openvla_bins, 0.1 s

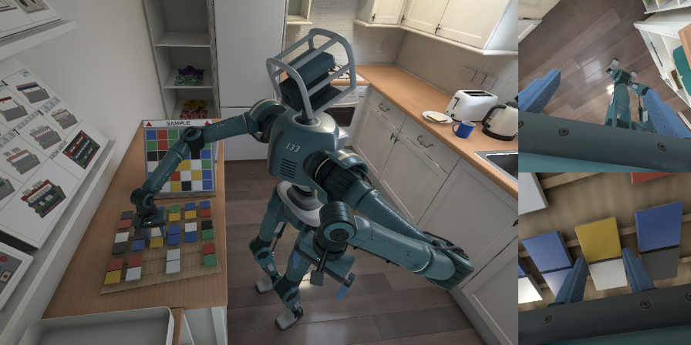R -411 252 1016, -3 78 63, -97 12 -19, 46. L 142 258 619, -4 78 62, -76 -42 49, 110. Base. Camera 876, 4 -78 -62

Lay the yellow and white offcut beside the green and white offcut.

128 128 129 128 128 128 88 128 128 128 128 128 128 255 128 128 128
